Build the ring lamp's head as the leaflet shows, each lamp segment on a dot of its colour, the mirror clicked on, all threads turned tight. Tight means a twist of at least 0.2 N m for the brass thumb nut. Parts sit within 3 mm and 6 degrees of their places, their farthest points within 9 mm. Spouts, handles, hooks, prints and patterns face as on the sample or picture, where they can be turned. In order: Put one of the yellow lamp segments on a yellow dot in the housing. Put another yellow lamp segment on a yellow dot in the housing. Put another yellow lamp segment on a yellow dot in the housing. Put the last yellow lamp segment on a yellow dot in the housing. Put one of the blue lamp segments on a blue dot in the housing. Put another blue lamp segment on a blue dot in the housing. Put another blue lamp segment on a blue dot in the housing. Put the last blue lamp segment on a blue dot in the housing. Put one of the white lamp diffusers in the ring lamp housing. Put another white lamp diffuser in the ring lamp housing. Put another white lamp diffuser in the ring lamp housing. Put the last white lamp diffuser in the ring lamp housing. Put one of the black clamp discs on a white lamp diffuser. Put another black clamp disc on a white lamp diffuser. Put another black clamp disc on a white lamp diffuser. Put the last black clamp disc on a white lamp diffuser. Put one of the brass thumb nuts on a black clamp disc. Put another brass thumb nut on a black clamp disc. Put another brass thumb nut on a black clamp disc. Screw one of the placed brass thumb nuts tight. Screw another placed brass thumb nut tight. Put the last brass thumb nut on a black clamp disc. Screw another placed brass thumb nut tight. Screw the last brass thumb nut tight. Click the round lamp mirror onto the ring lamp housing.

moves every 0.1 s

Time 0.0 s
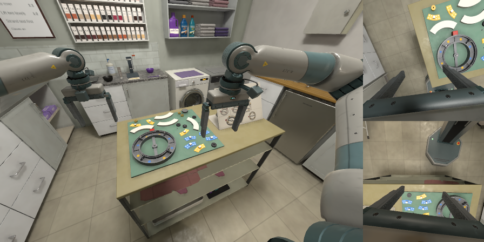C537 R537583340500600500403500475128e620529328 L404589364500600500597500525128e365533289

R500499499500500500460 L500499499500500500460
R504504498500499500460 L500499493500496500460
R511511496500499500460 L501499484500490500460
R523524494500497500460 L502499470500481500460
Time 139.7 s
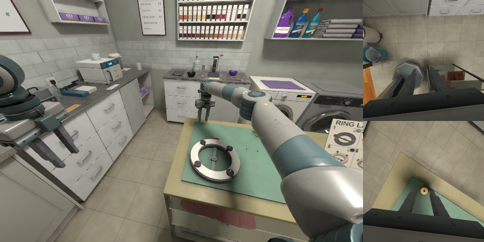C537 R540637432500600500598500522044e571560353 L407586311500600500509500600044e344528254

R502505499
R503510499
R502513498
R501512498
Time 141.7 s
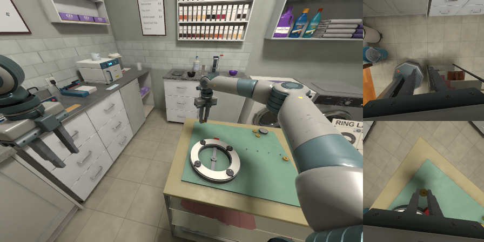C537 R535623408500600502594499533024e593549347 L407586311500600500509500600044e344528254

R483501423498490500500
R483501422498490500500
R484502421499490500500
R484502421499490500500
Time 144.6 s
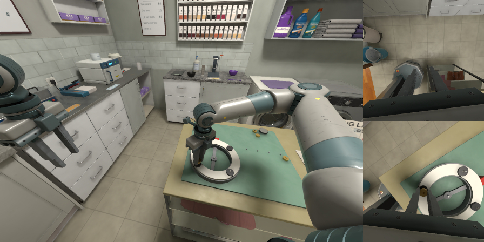C537 R520629339500600500579500561024e604548343 L407585311500600500509500600044e344528255

hold
R500500499
hold
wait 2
R501501499
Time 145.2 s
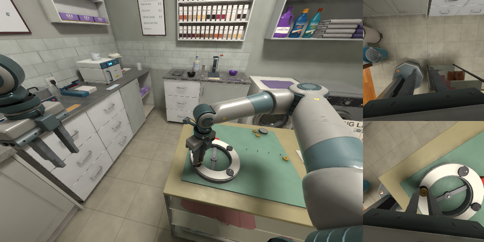C537 R520630339500600500579500561024e604549343 L407586311500600500509500600044e344528255

R501503499
R501504499
R500504499500504500500
R500502499500523500500
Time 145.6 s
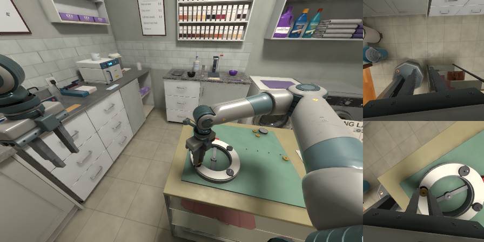C537 R520631339500600500581500559024e603550343 L407585311500600500509500600044e344528255

R500501499500545500500
R500501499500561500500e499501501
R500500499500566500500
R500500499500551500500
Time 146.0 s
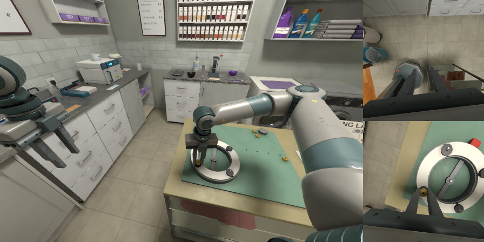C537 R520632339500600500600500495024e603551343 L407586311500600500509500600044e344529255

R500500499500529500514
R500499499
R500498499
R501490499
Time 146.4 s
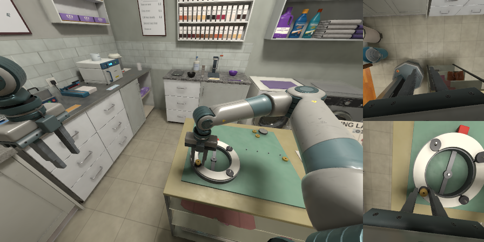C537 R520632339500600500598500479038e603551343 L407587311500600500509500600044e344529255

R503481501
R513478512500498500500
R527481527500495500500
R540488540500492500500e536496479
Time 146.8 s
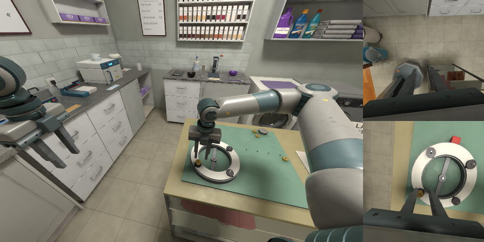C537 R525625345500600500598500482038e608548341 L407587311500600500509500600044e345529255

R548494548500491500506e537500477
R552497552501490500500e534501477
R552499553501490500500
R552499553501490500500
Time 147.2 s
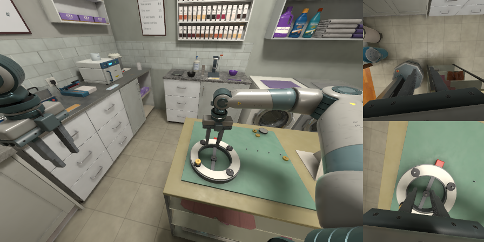C537 R542623362499600499600501494044e620548332 L407585311500600500509500600044e344528255

R552499553501490500500
R553499553501490499500
R553500552501490499500
R552500552501490499500e504503497
